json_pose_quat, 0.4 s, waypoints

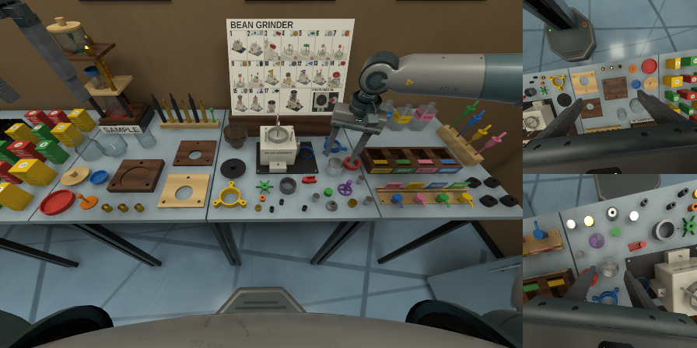R 559 -264 91, 0 0 -100, 34 94 0, 68. L 478 407 351, 0 0 -100, 0 100 0, 128. Base. Camera 130 0 543, 61 -1 -79, -1 -100 0
{"right": {"position": [0.559, -0.264, 0.091], "rotation": [0.001, -0.174, -0.985, -0.001], "gripper": 0.068}, "left": {"position": [0.478, 0.407, 0.351], "rotation": [0.001, 0.000, -1.000, 0.000], "gripper": 0.128}, "base": [0.000, 0.000, 0.000]}

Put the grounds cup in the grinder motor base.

{"right": {"position": [0.558, -0.266, 0.044], "rotation": [0.000, -0.178, -0.984, 0.003]}, "left": {"rotation": [0.000, 0.001, -1.000, 0.000]}}
